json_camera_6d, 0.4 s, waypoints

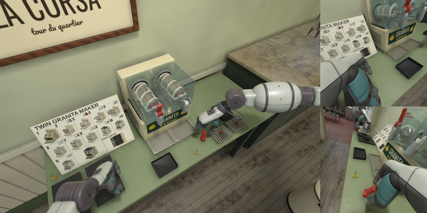R 256 144 916, 4 75 66, -100 2 3, 23, tips 21 28 153, 23 89 154, 9 54 93. L -180 331 714, 40 64 66, 27 61 -75, 28, tips 24 -24 133, 25 -92 135, 8 -54 92. Base. Camera 869, -2 -66 -75
{"right": {"position": [0.256, 0.144, 0.916], "rotation": [-0.011, 0.657, -0.754, -0.999, 0.019, 0.032], "gripper": 0.023, "thumb": [0.021, 0.028, 0.153], "index": [0.023, 0.089, 0.154], "middle": [0.009, 0.054, 0.093]}, "left": {"position": [-0.180, 0.331, 0.714], "rotation": [0.876, -0.477, -0.066, 0.275, 0.607, -0.745], "gripper": 0.028, "thumb": [0.024, -0.024, 0.133], "index": [0.025, -0.092, 0.135], "middle": [0.008, -0.054, 0.092]}, "base": [0.000, 0.000, 0.000]}

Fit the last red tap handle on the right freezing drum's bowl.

{"right": {"position": [0.256, 0.148, 0.920], "rotation": [-0.011, 0.659, -0.752, -0.999, 0.019, 0.031], "gripper": 0.023, "thumb": [0.022, 0.028, 0.153], "index": [0.023, 0.089, 0.154], "middle": [0.009, 0.054, 0.093]}, "left": {"position": [-0.180, 0.331, 0.714], "rotation": [0.876, -0.477, -0.066, 0.275, 0.607, -0.745], "gripper": 0.029, "thumb": [0.024, -0.024, 0.133], "index": [0.025, -0.092, 0.134], "middle": [0.008, -0.054, 0.092]}, "base": [0.000, 0.000, 0.000]}
